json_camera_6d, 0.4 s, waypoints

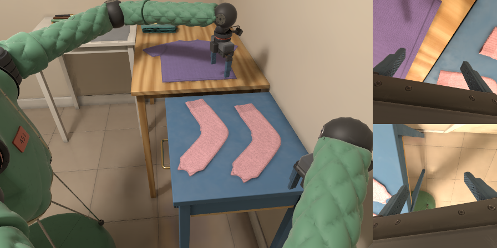R 291 189 615, 0 76 65, 37 60 -70, 110. L 138 -234 1081, 0 76 65, 37 60 -70, 110. Base. Camera 1401, 1 -76 -65
{"right": {"position": [0.291, 0.189, 0.615], "rotation": [0.927, -0.240, 0.287, 0.374, 0.604, -0.704], "gripper": 0.110}, "left": {"position": [0.138, -0.234, 1.081], "rotation": [0.927, -0.240, 0.287, 0.374, 0.605, -0.703], "gripper": 0.110}, "base": [0.000, 0.000, 0.000]}

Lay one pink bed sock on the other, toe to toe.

{"right": {"position": [0.295, 0.192, 0.619], "rotation": [0.927, -0.236, 0.290, 0.374, 0.604, -0.704], "gripper": 0.110}, "left": {"position": [0.143, -0.231, 1.084], "rotation": [0.927, -0.236, 0.290, 0.374, 0.605, -0.703], "gripper": 0.110}, "base": [-0.038, 0.000, -0.001]}
